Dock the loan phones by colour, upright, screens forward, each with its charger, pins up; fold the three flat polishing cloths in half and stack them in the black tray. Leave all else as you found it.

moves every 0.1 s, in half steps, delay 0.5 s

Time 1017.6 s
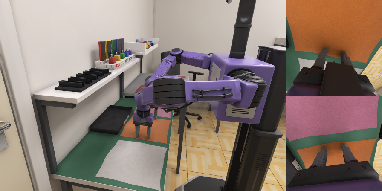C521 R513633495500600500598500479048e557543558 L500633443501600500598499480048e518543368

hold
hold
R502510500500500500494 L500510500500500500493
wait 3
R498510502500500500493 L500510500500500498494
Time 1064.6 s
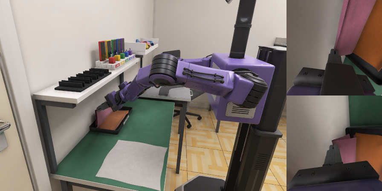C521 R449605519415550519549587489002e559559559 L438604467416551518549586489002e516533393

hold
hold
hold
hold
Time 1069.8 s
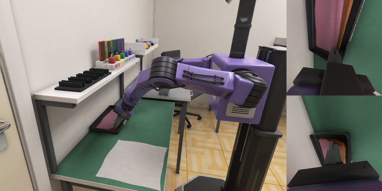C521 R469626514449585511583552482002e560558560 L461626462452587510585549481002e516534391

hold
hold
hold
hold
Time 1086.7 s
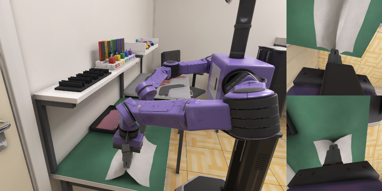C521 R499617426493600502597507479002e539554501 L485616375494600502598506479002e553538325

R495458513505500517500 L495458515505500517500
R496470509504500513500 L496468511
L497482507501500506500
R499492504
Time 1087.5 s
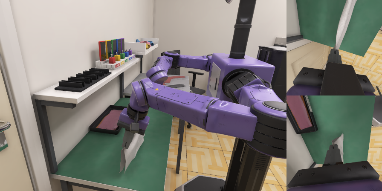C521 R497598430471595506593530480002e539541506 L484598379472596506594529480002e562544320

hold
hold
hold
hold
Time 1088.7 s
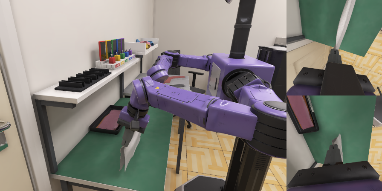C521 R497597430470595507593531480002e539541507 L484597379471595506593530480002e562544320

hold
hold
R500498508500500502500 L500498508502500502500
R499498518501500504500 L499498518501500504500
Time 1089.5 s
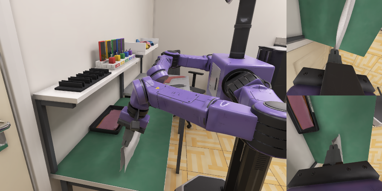C521 R497597430470595507593531480002e539541507 L484597379471595506593530480002e562544320

R492492588505502519500 L496492589504502521500
R491492592505502519500 L495490593506500522500
R490492594507502520500 L494490595506500522500e448456539
R490492594507500520500 L494490595506500522500e448460541
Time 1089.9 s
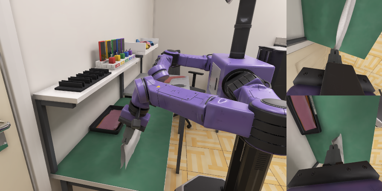C521 R497597435466594507592535480002e539540511 L483597384467594507592533481002e561542321

R490492594506500522500 L496492595506502522500
R490490594504500521500 L496492597506502522500
R490490594504500521500 L496490597506502522500
R490490594505500519500 L494488597506500523500
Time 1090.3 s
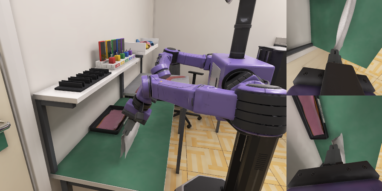C521 R495596448456589509587545481002e541538524 L482596397457590509588544481002e554535325

R490492594507500520500 L494488595506500523500
R490490594507500520500 L494490595506500523500e445474577
R489490592506500522500 L493490592506502522500e449482578
R485490589504502521500 L487492589506502522500e452486581
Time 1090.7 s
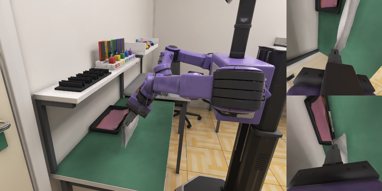C521 R493594464446583511581555482002e545536538 L481595413447584511582554482002e545527333

R478494583505502519500 L480492584506500522500e457492579
R471496580505502519500 L471494578505500519500e459500576
R462498574505500519500 L462496572505500519500
R455500569505500519500 L453498566505500519500
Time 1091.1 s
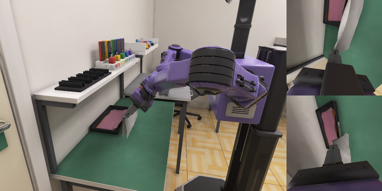C521 R492593480437576514575565484002e553536551 L480593429436576513574565484002e535521346

R449500566505500519500 L447500563505500519500
R446500561503500517500 L446502561505502517500
R445502557503500517500 L443502556505502517500
R443504552503500515500 L442502550503502517500
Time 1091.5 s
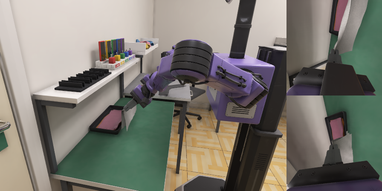C521 R488591494429568516567573485002e561537560 L477592443428568516566574486002e528519359

R443506544503500515500 L441504542503500515500e482528543
R442506536504500513500 L441506532502500513500
R440508525504500513500 L439510523502500511500
R439508519502500511500 L438510517502500511500
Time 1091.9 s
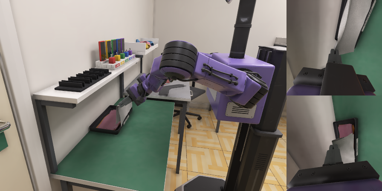C521 R480591505422560517559580487002e566540566 L469592454421560517558580487002e522521371

R440510515502500511500e482532488 L439510513502500511500
R442512514500500508500 L441512511502500509500
R447514510500500508500 L446512508502500509500
R451512509501500506500e485530485 L450512507e493528515
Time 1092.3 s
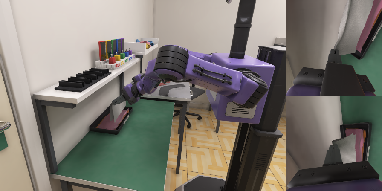C521 R471592513417553518552585489002e567543567 L460592462417552518551585489002e519525379

R458510506501498506500e485532485 L458512504501500504500
R464510507e488530488 L463512503
R468512506e492522490 L469510504500500502500
R473512505502500502500 L471510505500500502500
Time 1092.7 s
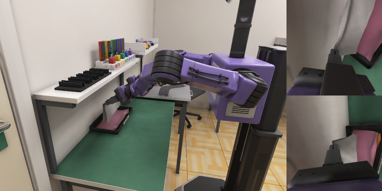C521 R460594516414548519547588490002e564547565 L450594465414548519546588490002e517528384

R477510506 L477508506
R481510505 L481508505500500502500
R485506503500500502500 L487508502
R489504502 L490504500
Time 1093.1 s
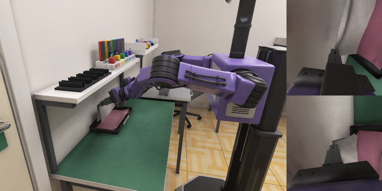C521 R453596518413545519544589490002e561552562 L442596467413545519544589491002e516532387

hold
hold
L500500500
hold
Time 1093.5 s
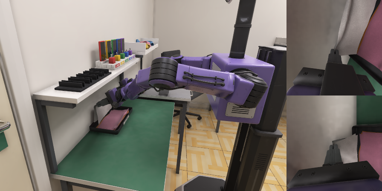C521 R448598519413544519543590491002e560554560 L438598468412544519543590490002e516534389

hold
hold
hold
hold
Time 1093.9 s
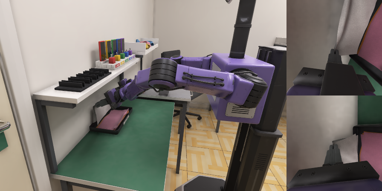C521 R447599519412544519543590491002e559555559 L436599468412544519543590490002e516535390

hold
hold
hold
hold
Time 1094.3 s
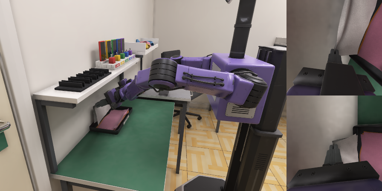C521 R447599519412544519543590491002e559555559 L436599468412544519543590490002e516535390

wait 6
R500502500 L498502500
R498506502e502512500 L498506502
R498512502e500520498 L496512501
R498516502e502526498 L498516502
R498520500500500498500e504524499 L502520500
R502524498499500496500e502516498 L509524498500500498500
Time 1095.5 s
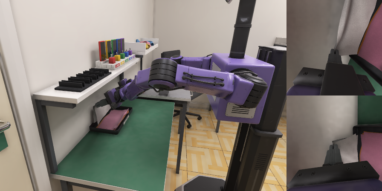C521 R447599519412544519543590491002e559555559 L436599468412544519543590490002e516535390

R509524498499500494500 L517526495499500496500
R517526497499500494500 L523528494500500492500
R523526496498500491500 L527528495498500489500
R527528495498500487500 L530528493498500487500
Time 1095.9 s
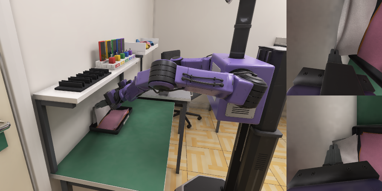C521 R447601519412544519543590491002e559557559 L436601468412544519543590490002e516536390

R528528493497500485500 L530528493496500487500
R528528493497500485500 L530528493497500485500
R527528495497500485500 L530528493497500485500
R529528495497500483500 L530528493497500483500
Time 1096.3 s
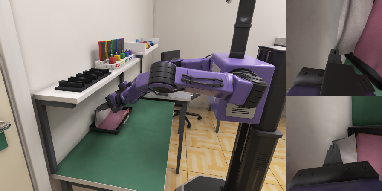C521 R448605519414547519546588490002e559559559 L438605467414547519546588490002e515538390

R530526493495500481500 L532528494495500481500
R528526493495500481500 L530528491495500481500
R526526493496500479500 L530530491496500479500
R525528495496500479500 L530530491494500478500e499504496
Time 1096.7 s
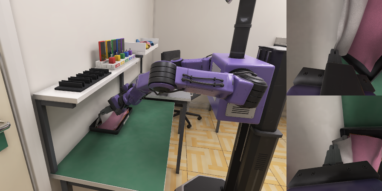C521 R453610518418554518553584489002e560559560 L443610466417553518552585489002e515537389

R525526495494500477500 L530528493494500477500e500500498
R527526495494500477500 L530526493494500477500e501498496
R527522495495500475500 L529524495495500475500e502494500
R525520495495500475500 L529520495495500473500e500498500
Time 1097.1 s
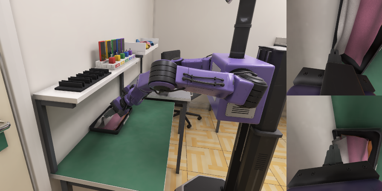C521 R458614517424562517561578487002e561559561 L448615465423562517561578487002e516536389

R523520494495500473500 L527518495495500473500
R522518494493500472500 L525518495495500473500
R522516494495500475500 L523516494495500473500
R519512495494500477500e493484495 L521514496495500475500
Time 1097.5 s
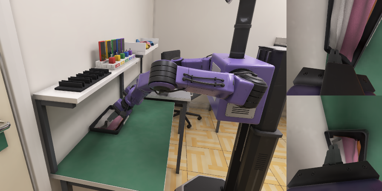C521 R462619516432572515571569485002e561558561 L453619464432572515570570485002e516536388

R517510497495500481500e493484495 L519508497494500478500
R513506496497500485500 L515506497495500483500
L509504498
R504502499 L504502499
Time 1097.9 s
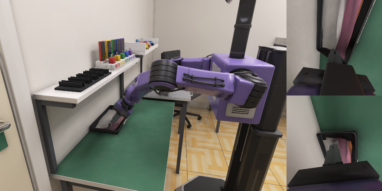C521 R466622515444582512580557483002e560557560 L458623463444582513580557483002e516536388

hold
hold
hold
hold
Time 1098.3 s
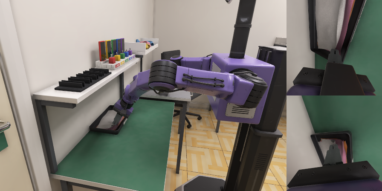C521 R468624515453588510586548481002e559555559 L461624462454588510586547481002e516536389

hold
R502500498
R504500499
R509502498 L500500498
R513502498
R515502497 L502502498
R515502497
R513502496
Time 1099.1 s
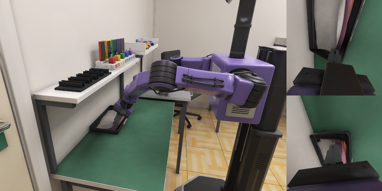C521 R469624514454588510586547481002e558555559 L461624462455589510587546481002e516537389

R511502498
hold
hold
hold
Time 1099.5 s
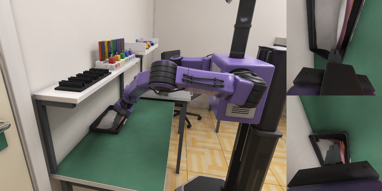C521 R471624514454588510586547481002e559555560 L461624462455589510587546481002e516536389

hold
hold
R500500500500498500510 L500500498500498500510
R500500500500498500506 L502498498500498500506
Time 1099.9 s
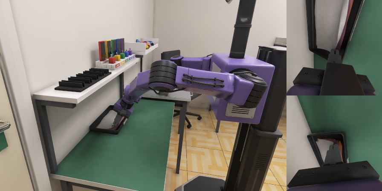C521 R472624514454588510586547481002e560555560 L461625462455589510587546481002e516536389

R502498500500500500503 L502496498500500500510
R504494499 L504492501
R506488499 L504488499
R509480498 L506482499
R511474498 L509476498
R513470496 L513470498
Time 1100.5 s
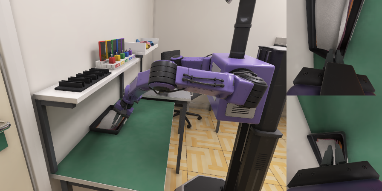C521 R472625514454588510586547482009e560555560 L461625462455589510587546482006e516536389

R513470498 L515470497e505482487
R513476496 L513474496e502488488
R509482498 L509480498
hold
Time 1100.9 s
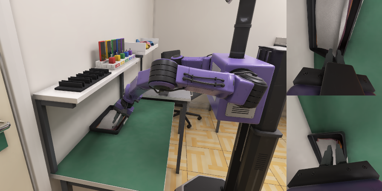C521 R473623514454588510586547481014e561554561 L462623462455589510587546481014e516535388

R502496500
hold
hold
hold
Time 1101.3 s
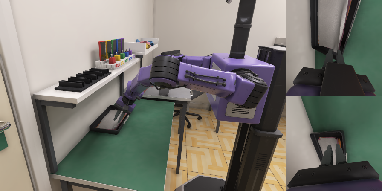C521 R475618513454588510586547481014e562552562 L464618462455589510587546481014e516532386

L507494497498500498500
L513488494499500496515
L525478488498500489500
L534468482497500485527
L545458476495500481500
L557452468496500479515e513470462
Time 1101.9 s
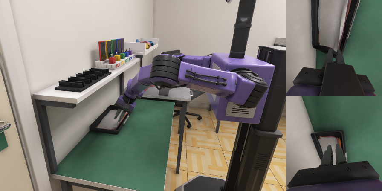C521 R476617513454588510586547481014e562551563 L465617461455589510587546481014e517531386

L567452460494500477500e517470452
L575454449495500475514e521470445
L581460440495500475500e524470439
L586464435495500475513e527472434
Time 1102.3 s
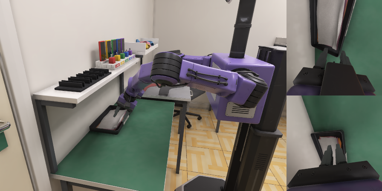C521 R476617513454588510586547481014e562551563 L468614460459591509589542481045e517529384

L591468430495500475500e529478430
L591472428494500477506e533482431
L589476427494500478500e536486429
L587482427493500480500e537490432
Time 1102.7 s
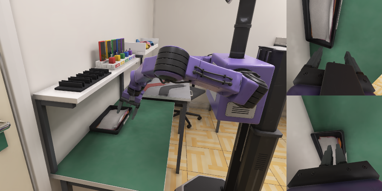C521 R476617513454588510586547481014e562551563 L478606454471595506593530480074e520524376

L587488429495500483500e540494430
L585492428497500485500e544500431
L582496430496500489500e546506429
L580496432496500489500
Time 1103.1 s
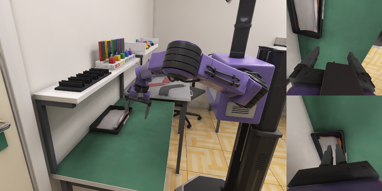C521 R476617513454588510586547481014e562551563 L493601443484599504596517479093e525519364

L573498436
L563498445498500491500
L551500459
L536500470
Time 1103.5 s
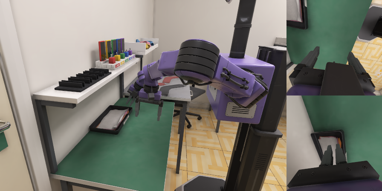C521 R476617513454588510586547481014e562551563 L507598431493600502597507479093e532518352

R500500500
L510500492498500498500
L502500498
hold
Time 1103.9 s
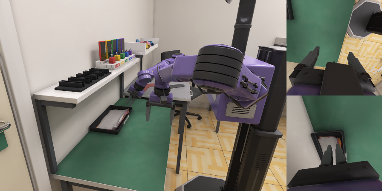C521 R476617513454588510586547481014e562551563 L519597420498600501598502479093e540520341

hold
R506494499500500498500
R515486497499500494517
R527474495498500489500
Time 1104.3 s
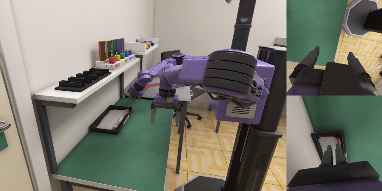C521 R476617513454588510586547481014e562551563 L524597416499600500598501479093e543522337

R538464493497500485523
R554454492496500479500
R567450492495500475516
R583450491493500472500
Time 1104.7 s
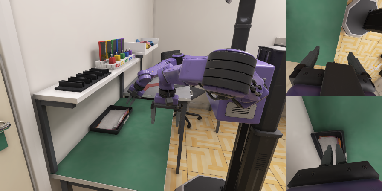C521 R476617513454588510586547481014e562551563 L524597416500600500598500479093e543522337

R593452493493500472515
R607458494493500470500
R613462495493500470515
R619468496495500473500
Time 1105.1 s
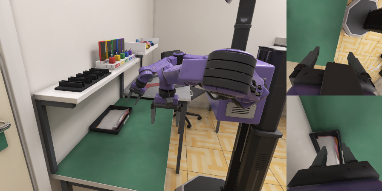C521 R482612512461592509590540481048e564548564 L524597416500600500598500479093e543522338

R618472498495500475500
R618480498496500479500
R616484499495500481500
R614490499497500483500
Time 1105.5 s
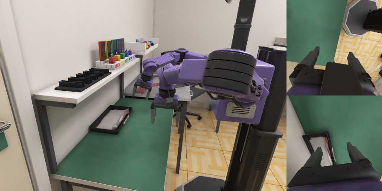C521 R496604511475597505595525480079e568543568 L524597416500600500598500479093e543522338

R610494500499500486500
R600498500498500489500
R589498501498500491500
R569498501500500492500
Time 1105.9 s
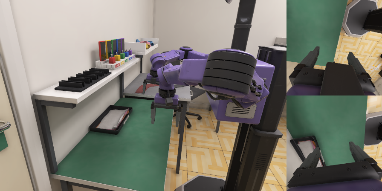C521 R516599510489599502597511479094e577540573 L524597416500600500598500479093e543522337

R549498501
R526500501
hold
hold
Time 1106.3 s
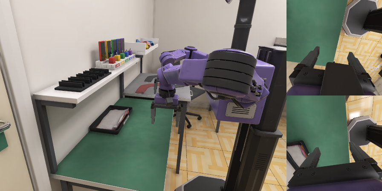C521 R534597510496600501598504479094e586540577 L524597416500600500598500479093e543522337

hold
hold
hold
hold
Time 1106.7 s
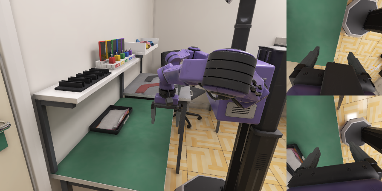C521 R543597510499600500598501479094e592541579 L524597416500600500598500479093e543522337

hold
hold
hold
hold
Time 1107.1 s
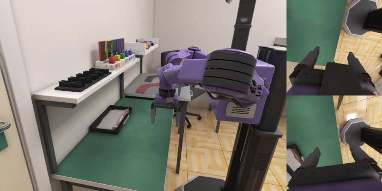C521 R544597510500600500598500479094e592541579 L524597416500600500598500479093e543522337

hold
hold
hold
hold
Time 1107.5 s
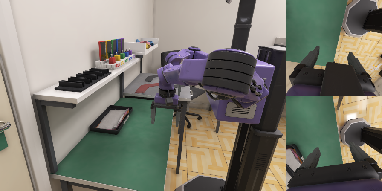C521 R544597510500600500598500479094e592541579 L524597416500600500598500479093e543522338

done
